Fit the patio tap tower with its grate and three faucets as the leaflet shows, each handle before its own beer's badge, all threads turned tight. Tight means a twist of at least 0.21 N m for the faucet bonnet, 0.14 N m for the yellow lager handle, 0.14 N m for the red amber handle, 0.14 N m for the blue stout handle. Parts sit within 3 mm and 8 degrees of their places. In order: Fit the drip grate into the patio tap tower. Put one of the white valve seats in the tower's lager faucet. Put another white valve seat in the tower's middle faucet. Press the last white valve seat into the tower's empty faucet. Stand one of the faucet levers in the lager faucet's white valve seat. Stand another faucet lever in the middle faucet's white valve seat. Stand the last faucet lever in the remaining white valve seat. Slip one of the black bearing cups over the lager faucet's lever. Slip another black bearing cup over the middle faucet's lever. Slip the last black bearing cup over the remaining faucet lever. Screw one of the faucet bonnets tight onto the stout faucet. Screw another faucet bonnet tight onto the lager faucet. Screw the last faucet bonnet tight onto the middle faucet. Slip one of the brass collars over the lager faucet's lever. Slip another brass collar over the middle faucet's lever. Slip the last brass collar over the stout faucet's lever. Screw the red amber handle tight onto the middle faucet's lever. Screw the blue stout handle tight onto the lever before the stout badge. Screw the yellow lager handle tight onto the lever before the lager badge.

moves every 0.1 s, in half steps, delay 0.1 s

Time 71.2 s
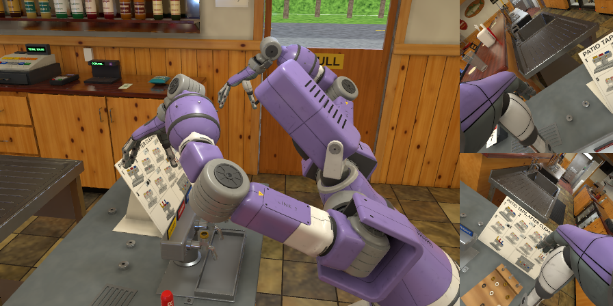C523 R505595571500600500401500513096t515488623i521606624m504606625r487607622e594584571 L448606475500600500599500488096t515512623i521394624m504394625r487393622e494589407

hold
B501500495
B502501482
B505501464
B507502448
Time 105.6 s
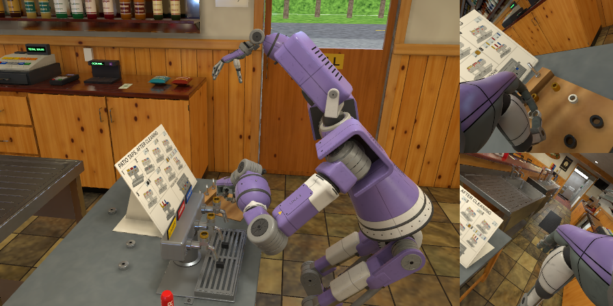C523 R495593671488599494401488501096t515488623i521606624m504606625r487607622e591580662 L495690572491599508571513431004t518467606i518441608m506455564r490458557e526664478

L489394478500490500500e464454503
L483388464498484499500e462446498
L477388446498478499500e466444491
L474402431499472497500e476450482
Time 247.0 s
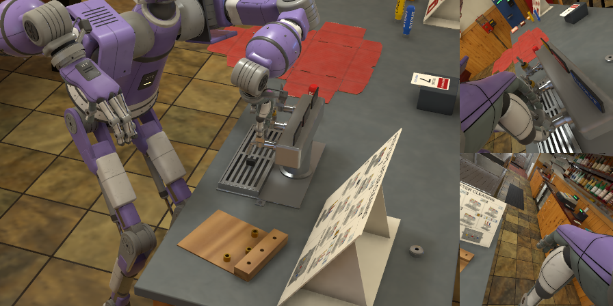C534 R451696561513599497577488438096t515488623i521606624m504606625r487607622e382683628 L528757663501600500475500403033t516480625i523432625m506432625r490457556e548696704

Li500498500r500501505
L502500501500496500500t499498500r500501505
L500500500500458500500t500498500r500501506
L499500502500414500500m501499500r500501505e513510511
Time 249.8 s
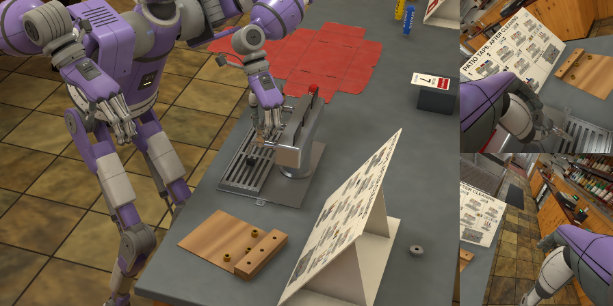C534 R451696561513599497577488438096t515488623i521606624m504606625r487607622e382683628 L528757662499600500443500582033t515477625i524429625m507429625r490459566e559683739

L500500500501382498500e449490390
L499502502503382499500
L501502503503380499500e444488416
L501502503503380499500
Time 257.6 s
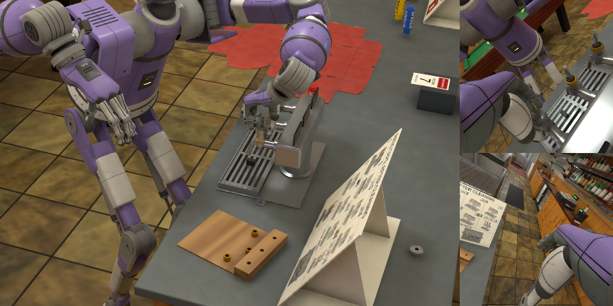C534 R451696561513599497577488438096t515488623i521606624m504606625r487607622e382683628 L528758663502600501583499445034t515478625i524429626m506429625r490460566e555697714

L498500499497376501500t501498500
L498500499499376502500
L498498499499378502500
L499498497498378499500
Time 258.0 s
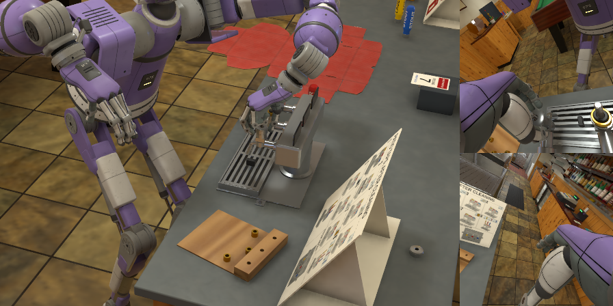C534 R451696561513599497577488438096t515488623i521606624m504606625r487607622e382683628 L528758663500600502596499528034t515478625i524429626m506429625r490460566e564696734

L499498497498390499500
L497498497497404501500e474426542
L497500497497416501500t500499499
L498498499498428499500e444398496
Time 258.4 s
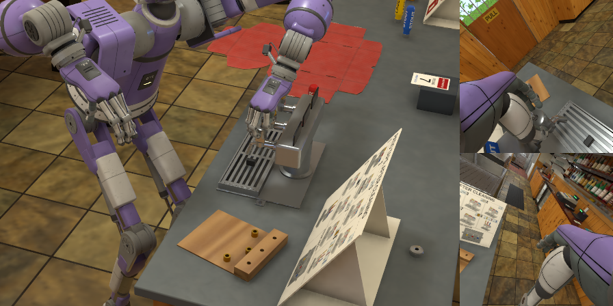C534 R451696561513599497577488438096t515488623i521606624m504606625r487607622e382683628 L527757663499600502552499585034t515478625i524429626m506429625r490460566e562686748

L499498502498442499500e459434496
L499498502498452499500e483476500
L500500500500464500500
L501500498500480500500
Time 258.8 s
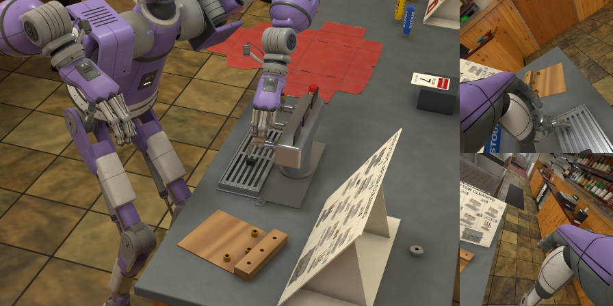C534 R451696561513599497577488438096t515488623i521606624m504606625r487607622e382683628 L527757663499600500514500599033t515477624i524429626m506429625r490460566e555673748

Lt500500501
hold
Lt500501500i500501500
Li500506500m500504500e508510503
hold
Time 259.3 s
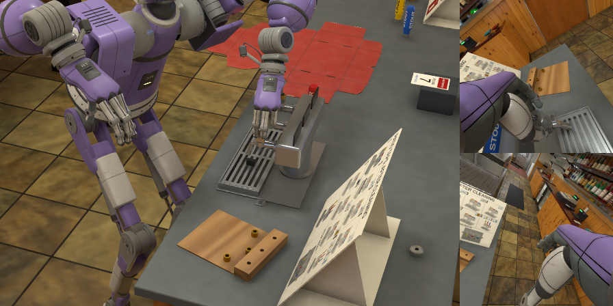C534 R451696561513599497577488438096t515488623i521606624m504606625r487607622e382683628 L527757662499600500510500600034t515477625i524429626m506429625r490460566e554672747

L500500500i500506500m500505500e512518507
Li500506500m500505500e512518507
Li500506500m500505500
Li499501500m500501500e511514506
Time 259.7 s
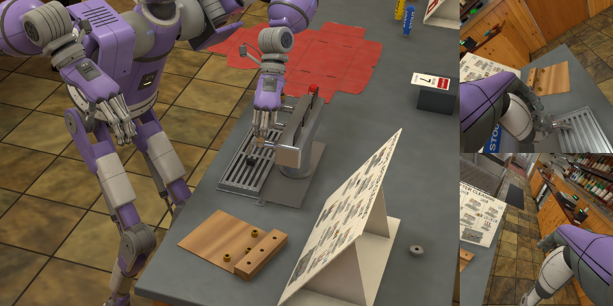C534 R451696561513599497577488438096t515488623i521606624m504606625r487607622e382683628 L527757662499600501509500600028t515478624i524437626m506434625r490460566e556675748

Lt501489498i499505498m500504498r500500499
Lt502480495i498509496m500508496r500500497e511518506
L499500502500518500500t502475493i498513495m499512495e520534509
L500500500500544500500r500500497e535566515
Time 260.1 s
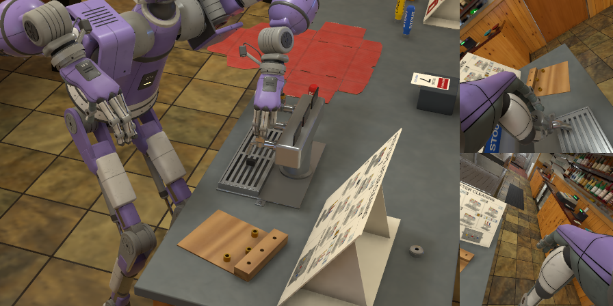C534 R451696561513599497577488438096t515488623i521606624m504606625r487607622e382683628 L527757662499600500510500600025t515476624i524438625m506435625r490460564e558678749

L500500500500562500500t502476493i498514495m499513495r500500497e542590513
L499500502499572502500e539602504
L499500502499584502500i498513496m500511496r500500497
L501500503500594500500
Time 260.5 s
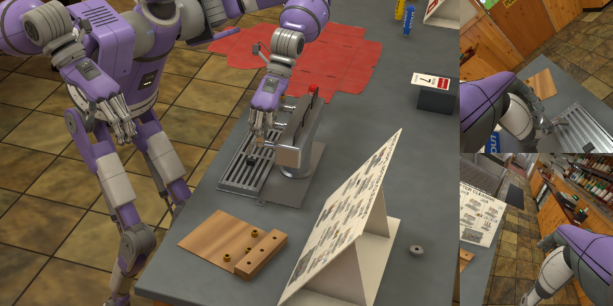C534 R451696561513599497577488438096t515488623i521606624m504606625r487607622e382683628 L527757663500600501546499589022t516475624i524440625m505436625r490460561e565694751

L499500502500606500500t500476493m501512495r500499497
L500502500500612500500e496538418
L500502500499616502500
L500500500500616500500r500499499e477516400
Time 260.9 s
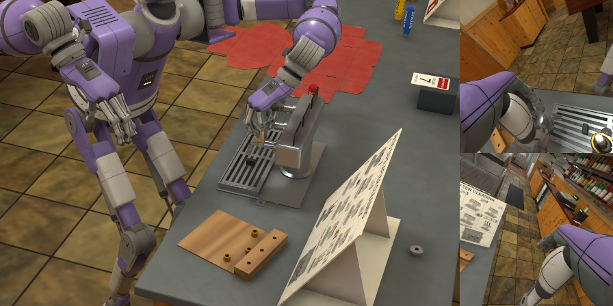C534 R451696561513599497577488438096t515488623i521606624m504606625r487607622e382683628 L527757663500600501593499538022t516475624i525440625m506436625r490459557e567705740

L500500500502616501500
L500502500501616498500e461502396
L500502500501614498500t499476492m499511495r500499499
L498500499501612498500e456484422
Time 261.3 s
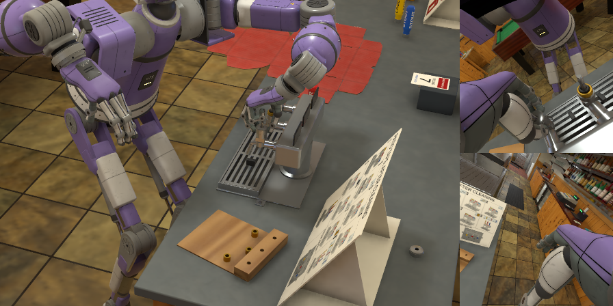C534 R451696561513599497577488438096t515488623i521606624m504606625r487607622e382683628 L528757664500600500591501459022t516475624i525440625m507436625r490458556e562708721

L499500497501600498500e455462437
L499500497501582498500e458444453
L496500499501550498500
hold
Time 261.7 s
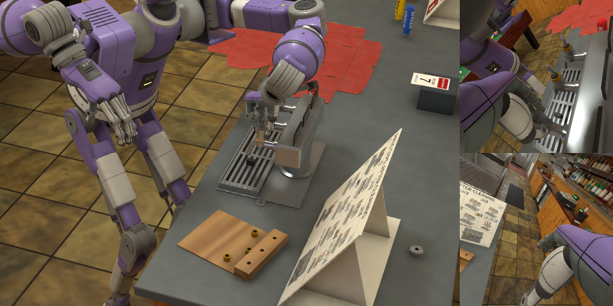C534 R451696561513599497577488438096t515488623i521606624m504606625r487607622e382683628 L529757664500600500544500410022t518475624i525440625m506437625r490457556e554702709

Lt496476492m500510496
hold
L496500499501502498500t495472490i497514494m500512495
L496500499501506498500t496469488i496515493m500513494e493490495
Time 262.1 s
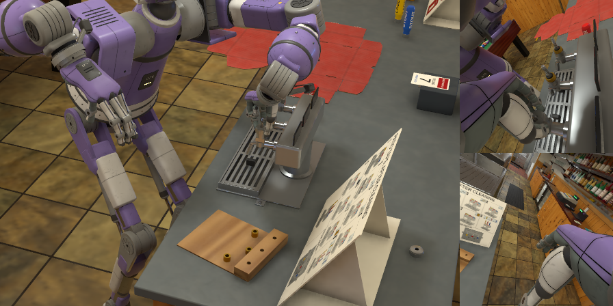C534 R451696561513599497577488438096t515488623i521606624m504606625r487607622e382683628 L528757664500600500537500407022t519475624i525440625m506437625r490457556e552701708

L496500499501510498500t495468488i496516494e491486495
L496500499499512497500e489480494
L496500499499512497500i497516494
L496500501501514498500
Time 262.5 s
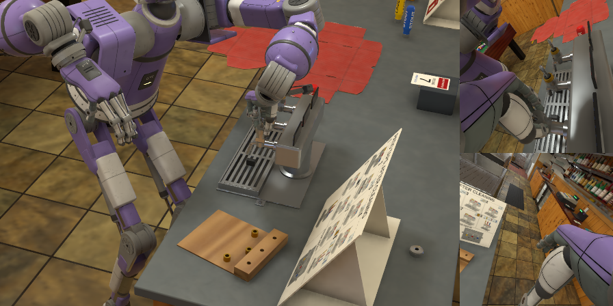C534 R451696561513599497577488438096t515488623i521606624m504606625r487607622e382683628 L529757664501600500531500405022t518475624i524439625m506437625r490457556e551699707

L496500499500514500500
L496500499500514500500e493492495
L496500501500512500500t494469488
L496500499501514498500
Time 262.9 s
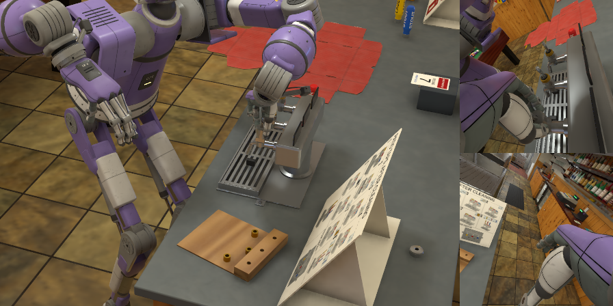C534 R451696561513599497577488438096t515488623i521606624m504606625r487607622e382683628 L529757664500600500523500403022t518475624i524439625m506437625r490457556e550698706

L496500499499514497500
L496500501499514497500
L496500501501514498500
L494500498501514498500t493469488
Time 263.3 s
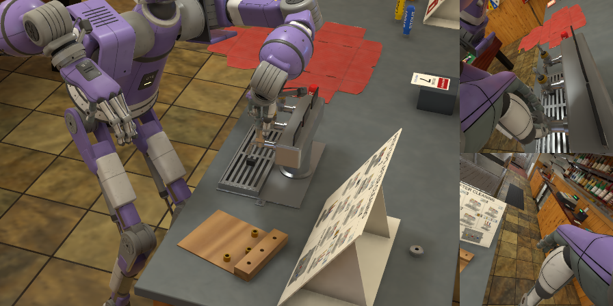C534 R451696561513599497577488438096t515488623i521606624m504606625r487607622e382683628 L529757664501600500514500401022t518475624i524439625m506437625r490457556e550697706

L496500499500514500500
L496500501498514499500
L496500501500514500500
L494500500501514498500t492468488
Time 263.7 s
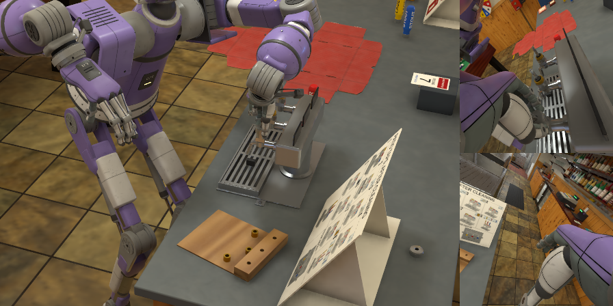C534 R451696561513599497577488438096t515488623i521606624m504606625r487607622e382683628 L529757664501600500505500400022t517475624i524439625m506437625r490457556e549698705

L494500500501512498500
L496500501498512499500
L496500501498510499500
Lt491469488
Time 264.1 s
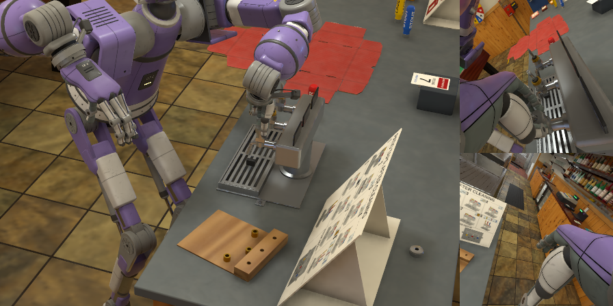C534 R451696561513599497577488438096t515488623i521606624m504606625r487607622e382683628 L529757664500600500498500400022t517475624i523439625m506437625r490457556e549698705

L494500500501504498500
hold
hold
L494500500500506500500t490468487e494490498
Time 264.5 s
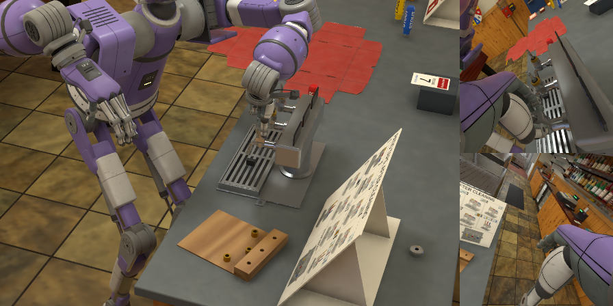C534 R451696561513599497577488438096t515488623i521606624m504606625r487607622e382683628 L529757664501600500496500400022t517475624i523439625m506437625r490457556e549698704

L494500500500510500500
L494500500501512498500
L494500500501514498500
L494500500500514500500
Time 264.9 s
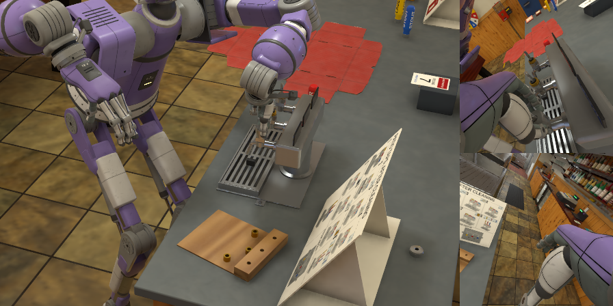C534 R451696561513599497577488438096t515488623i521606624m504606625r487607622e382683628 L529757663501600500491501400022t516475624i523439625m506436625r490457556e548696704

L494500500498514499500
L494500500498512499500
L494500500501510498500
hold
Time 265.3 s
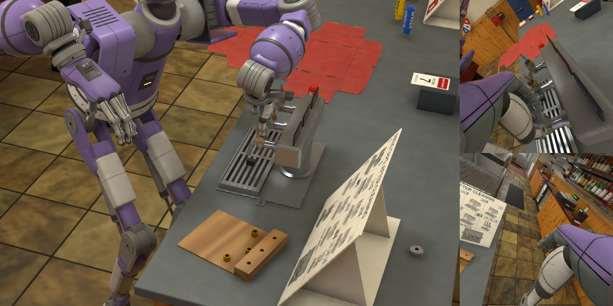C534 R451696561513599497577488438096t515488623i521606624m504606625r487607622e382683628 L529757663501600500484500401022t516475624i523439625m506436625r490457556e548696704

hold
L493500502498504499500t496477493i499512496m500510496
Lt496492498i500504499m500504499
Lt499500500i500499500m500499500
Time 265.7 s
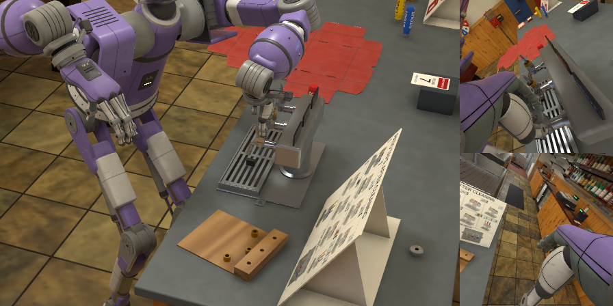C534 R451696561513599497577488438096t515488623i521606624m504606625r487607622e382683628 L529757663501600500483500402022t518475624i524439625m506436625r490457556e548696704

L496498501t498501500i499499500m500498500
L496486499t498501500i499498500m500498500
L498472499t498501500i499498500m500497500
L498456499t498504499i499494499m500494500r500501502e490470503
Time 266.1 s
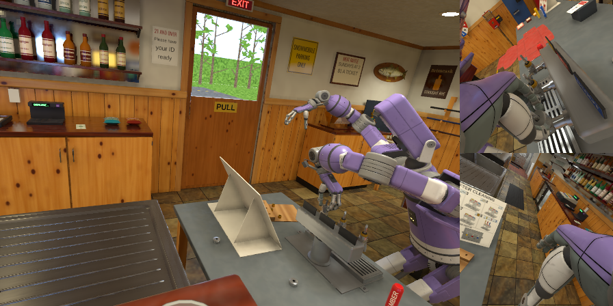C518 R603569617488599494401488495096t515488623i521606624m504606625r487607622e699555614 L615628489500600500448500585028t517478624i524435626m506434625r490457556e627568446

L500450500t498508500i499487499m500489500r500501505e514456506
L498452501t499506500i500488500r500501505e517454507
L498462501t499503500r500501506e515462508
L500478500r500501505e509478504
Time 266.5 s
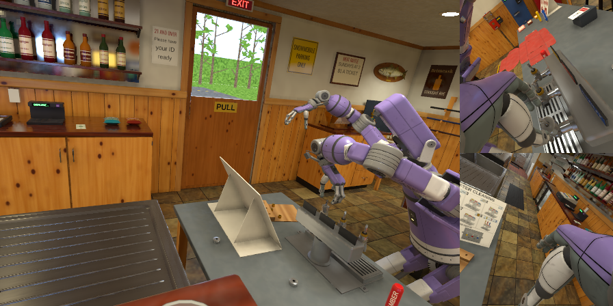C518 R604568617488599494401488495096t515488623i521606624m504606625r487607622e699555614 L615619489499600500448500585046t516484624i523423625m506424625r490458561e630561447

Lr500501504
hold
Lt500499500r500500501
L499496498500498500500t500501500i500499500m501499500r500500501
L495478494500490500500e509482500
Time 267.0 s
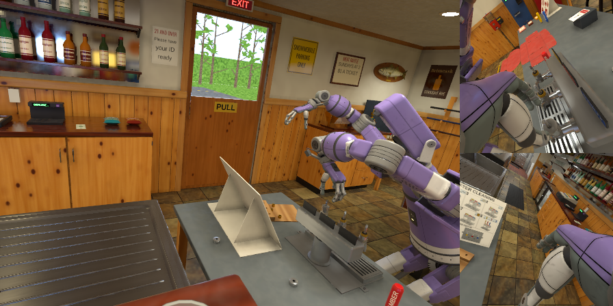C518 R603568617488599494401488495096t515488623i521606624m504606625r487607622e699555614 L615617489499600499448500585047t515484624i523423626m506423625r490460565e631558447

L491462487500478500500t500501500m500499500e517466498
L481468472500454500500e512476485
L472486456500430500500e501498468
L466500448500416500500e498512454
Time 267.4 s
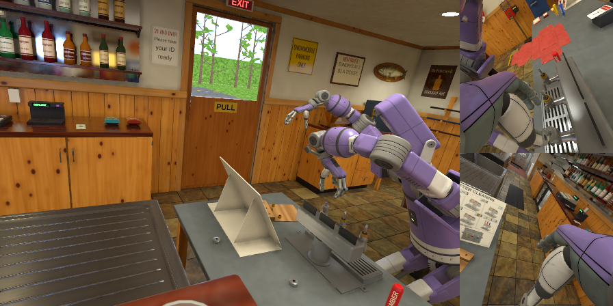C518 R604568617488599494401487495096t515488623i521606624m504606625r487607622e699555614 L613611487499600499434500576048t515485624i523422626m506422625r490460566e633553446

L465504446500414500500e498516449
L466502448500416500500e502514447
L466502448500416500500e501522441
L466504448500414500500e503528433
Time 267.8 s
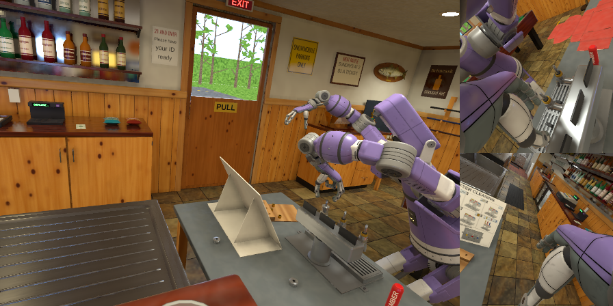C518 R603568617488599494401488495096t515488623i521606624m504606625r487607622e699555614 L605611475500600499402500518048t515485624i523422626m506422625r490460566e633556436

L465506446500414500500e506532429
L464506444500414500500e513532425
L465508446501414502500e517528425
L466510448501414502500e527526422
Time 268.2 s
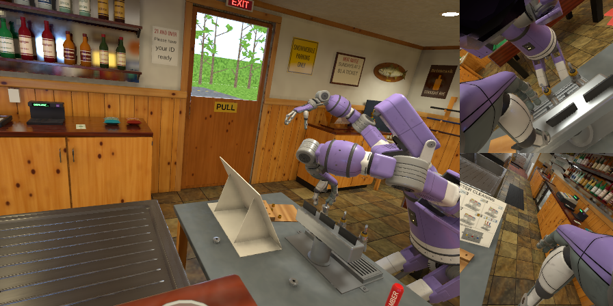C518 R603568617488599494401488495096t515488623i521606624m504606625r487607622e699555614 L598612464501600499409500458048t515485624i523422626m506422625r490460566e634562422

L466512448500414500500e530534423
L468514447500414500500e534534423
L468516447501416502500e539528428
L465520446501414502500
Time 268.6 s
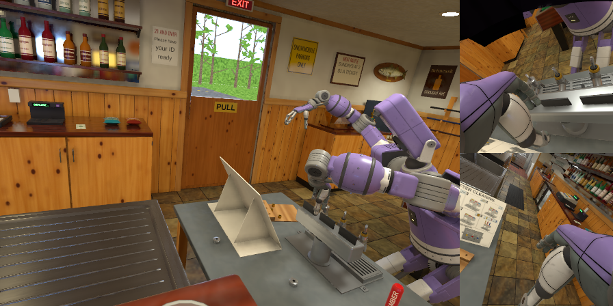C518 R603568617488599494401488495096t515488623i521606624m504606625r487607622e699555614 L591615453501600499450500413048t515485624i523422626m506422625r490460566e640569407

L466522448501414502500
L466530448500414500500
L465536446500414500500e551506451
L465548446498414501500
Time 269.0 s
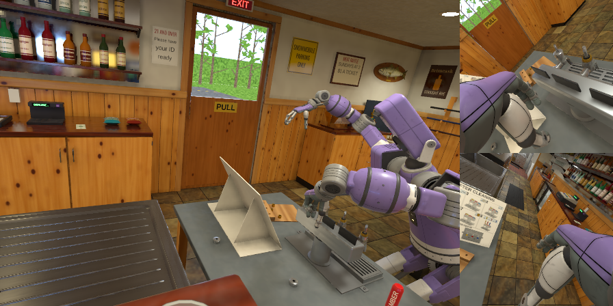C518 R603568617488599494401488495096t515488623i521606624m504606625r487607622e699555614 L583620442501600500509500400048t515485624i523422626m506422625r490460566e649573394

L468558447499414503500
L468580449499416503500
L468598449499420503500e523536474
L473614458498432501500e508546485
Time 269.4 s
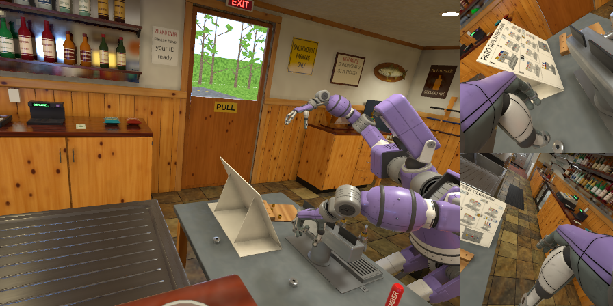C518 R604568617488599494401488495096t515488623i521606624m504606625r487607622e699556614 L577634431501600500564500423048t515485624i523422626m506422625r490460566e657575386

L480618470500448500500e495542496
L489602483499470503500e489532501
L496578493499486503500e491528505
L499542498e496518502
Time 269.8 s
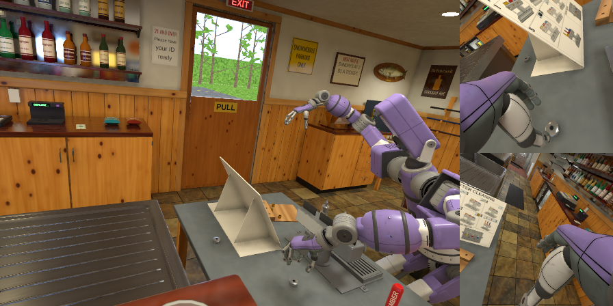C518 R603569617488599494401488495096t515488623i521606624m504606625r487607622e699555614 L573655426500600500585500448048t515485624i523422626m506422625r490460566e657583385

L500516500e498506501
Le498502501
hold
hold
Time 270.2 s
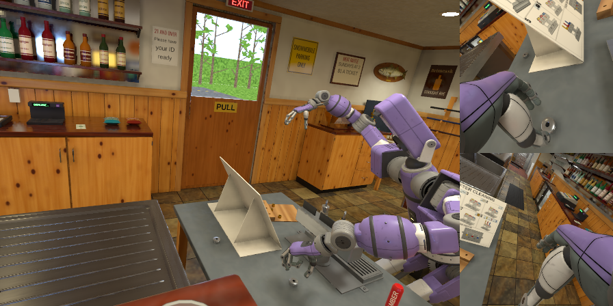C518 R603569617488599494401488495096t515488623i521606624m504606625r487607622e699555614 L573659426500600500585500448048t515485624i523422626m506422625r490460566e657586385

L499518498
L496534497
L496546497499500498500
L497544499
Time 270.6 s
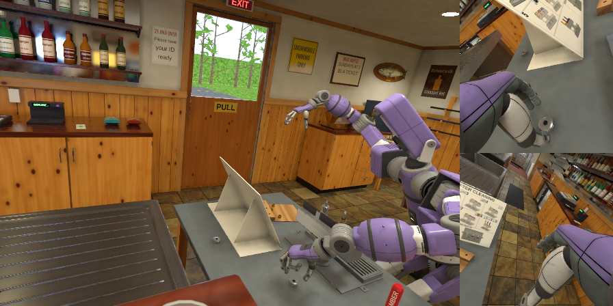C518 R603568617488599494401488495096t515488623i521606624m504606625r487607622e699555614 L572663425500600500585500448048t515485624i523422626m506422625r490460566e656587385

L500538500
L500528500
L500514500
hold
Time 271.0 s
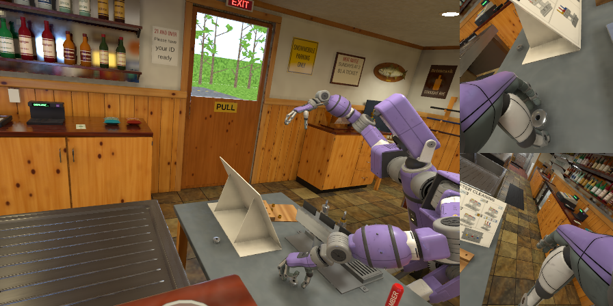C518 R603568617488599494401488495096t515488623i521606624m504606625r487607622e699555614 L572670425501600500585499448048t515485624i523422626m506422625r490460566e654590387

L500500500
hold
Lt500497500i500503500m500503500
Lt500495500i500505500m500505500
Li500505500
Lt500496500i500506500m500505500
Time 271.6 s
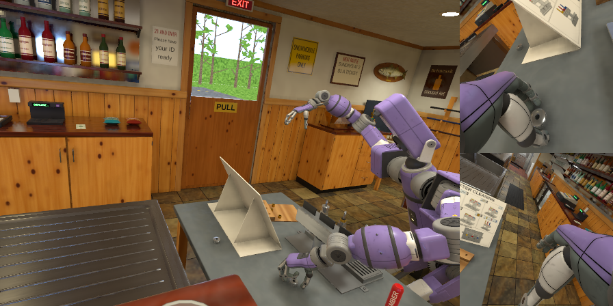C518 R603568617488599494401488495096t515488623i521606624m504606625r487607622e699555614 L572670425500600500585499448044t515483624i523424626m506424625r490460566e654591387

Lt500497500i500506500m500505500
Lt500497500i500506500m500505500
Lt500497500i500506500m500505500
Lt500497500i500506500m500505500
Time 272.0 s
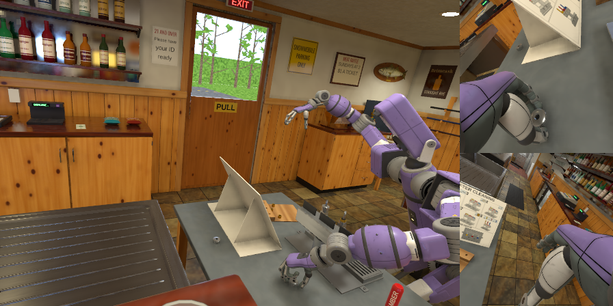C518 R603568617488599494401488495096t515488623i521606624m504606625r487607622e699555614 L572670425500600500585499448033t515478624i523432626m506431625r490460566e654591387

Lt500496500i500506499m500505500
Lt500501500i500501499m500505500
Lt500496499i500503499m500501499
Lt501488498i499506499m500503498r500500498
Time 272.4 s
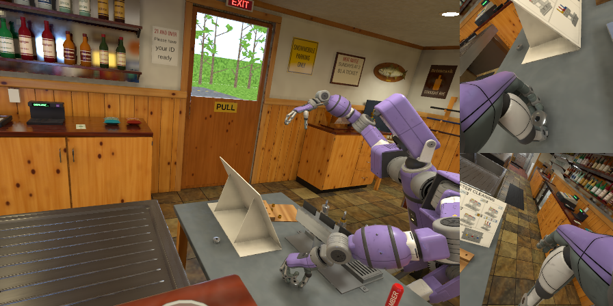C518 R603568617488599494401488495096t515488623i521606624m504606625r487607622e699555614 L572670425500600500585499448027t515478624i524436625m506435626r490460566e654591387

Lt501484497i499507499m500504498r500500497
Lt501486497i499507498m500506498
L500498500t501485497i499509498m500507498r500500497
L500492500i499509497m500508497r500500497
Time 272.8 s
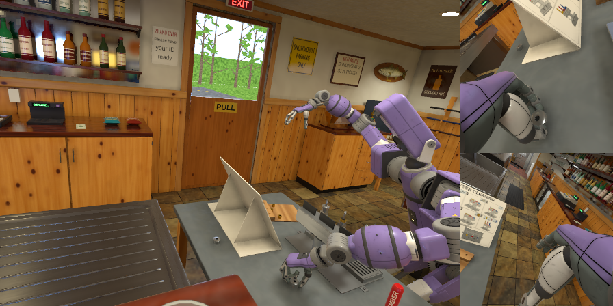C518 R603568617488599494401488495096t515488623i521606624m504606625r487607622e699555614 L572670425500600500585499448025t515475624i524437626m506435625r490460563e654591387

L500482500t501485496
L500472500t502484496i498509497r500500497
L500468500t502483496
L500478500r500499497
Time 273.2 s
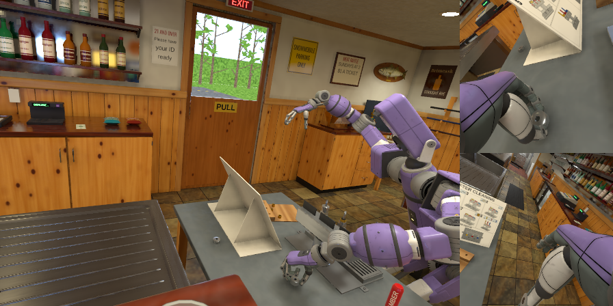C518 R603568617488599494401488495096t515488623i521606624m504606625r487607622e699555614 L572668425500600500586499448024t515476624i524438625m506436625r490460561e655590386

hold
L500500500t502482495i499509497r500499498
Lm500508497r500499499
L500496500t502481495i499510497
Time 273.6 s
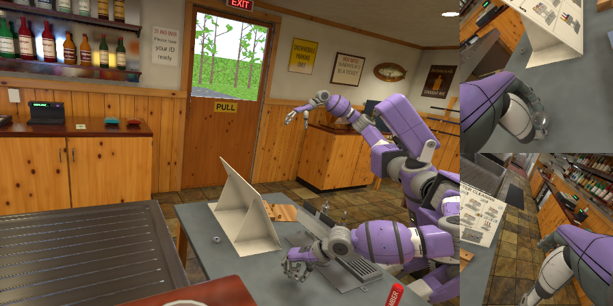C518 R603568617488599494401488495096t515488623i521606624m504606625r487607622e699555614 L572664425500600500585499448024t515476624i524437625m506436625r490458557e655589386

L500480500i498510497r499499499e502484499
L500458500
L500428500
L500410500
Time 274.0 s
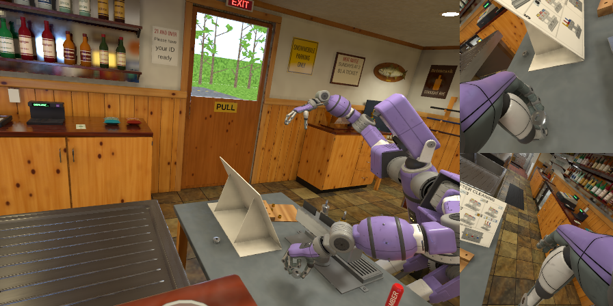C518 R603569617488599494401488495096t515488623i521606624m504606625r487607622e699555614 L572659425500600500585499448024t515475624i524437625m506436625r489457556e656586385

L500400500t503480495i498511497m499509497
L500402500
L500422500t503480494e504474500
L500448500e504474503
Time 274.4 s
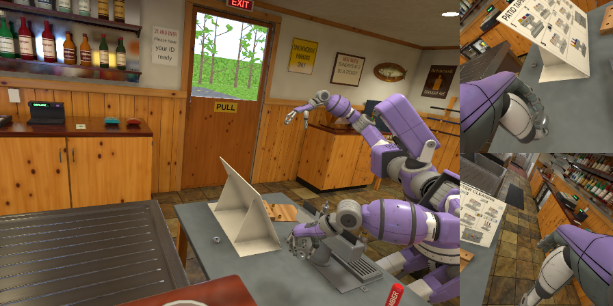C518 R603568617488599494401488495096t515488623i521606624m504606625r487607622e699555614 L572639425500600500586500448024t516475624i524437626m506436625r489457556e659581384

L498472501e499486503
hold
hold
hold
